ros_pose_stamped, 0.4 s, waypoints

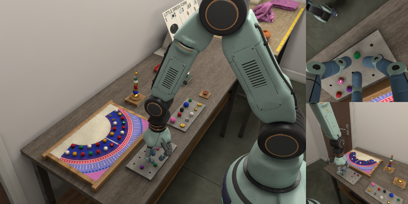R 321 -55 860, -1 0 -100, 100 6 -1, 22, tips 0 -19 147, 16 10 147, -17 10 146. Base. Camera 244 612 1646, 11 -77 -62, -98 -18 5
pose: {position: {x: 0.3212, y: -0.0551, z: 0.8595}, orientation: {x: -0.687, y: -0.726, z: 0.004, w: 0.004}}
gripper: {position: 0.0223}
thumb: {thumb_x: 0.0000, thumb_y: -0.0190, thumb_z: 0.1466}
index: {index_x: 0.0165, index_y: 0.0098, index_z: 0.1467}
middle: {middle_x: -0.0166, middle_y: 0.0096, middle_z: 0.1462}
base: {forward: 0.0000, left: 0.0000, turn_left: 0.000}

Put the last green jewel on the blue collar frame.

pose: {position: {x: 0.3198, y: -0.0530, z: 0.8227}, orientation: {x: -0.685, y: -0.729, z: 0.004, w: 0.004}}
thumb: {thumb_x: 0.0000, thumb_y: -0.0185, thumb_z: 0.1466}
index: {index_x: 0.0163, index_y: 0.0099, index_z: 0.1467}
middle: {middle_x: -0.0173, middle_y: 0.0104, middle_z: 0.1469}
base: {forward: 0.0001, left: -0.0001, turn_left: 0.000}
